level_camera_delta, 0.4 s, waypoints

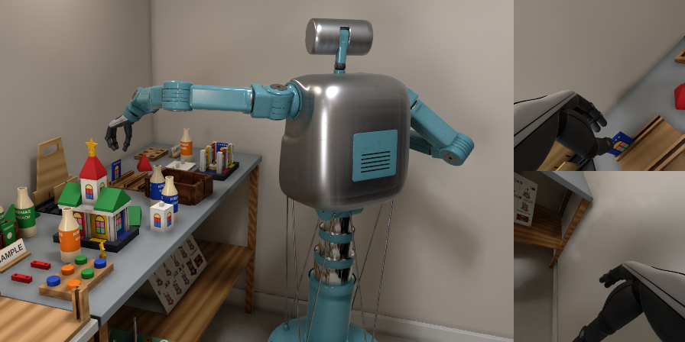R 495 664 2029, 4 100 -8, -49 9 87, 96, tips 15 -12 123, 21 106 124, 4 106 125. L -486 520 1820, -4 100 2, 95 4 -32, 22, tips 15 -29 124, 22 -65 125, 4 -65 126. Base. Camera 664, 1 31 95, 100 -4 0

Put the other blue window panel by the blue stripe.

R500500500 L486533491500498501501t500500500i500500500m500500500 B500500500
